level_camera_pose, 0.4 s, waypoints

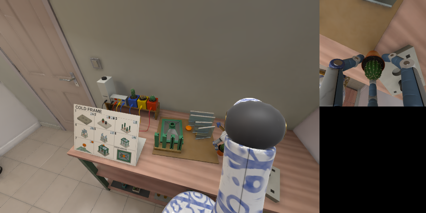R 360 617 358, 0 100 0, 98 1 -17, 47, tips 0 -31 146, 29 16 146, -26 15 146. Base. Camera 723, 0 64 77, 100 0 0
R590654339500600500598501483047t500500500i500500500m500500500 B500500500

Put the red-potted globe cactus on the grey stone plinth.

R612657331500600500596500472032t500508497i489494496m511494496
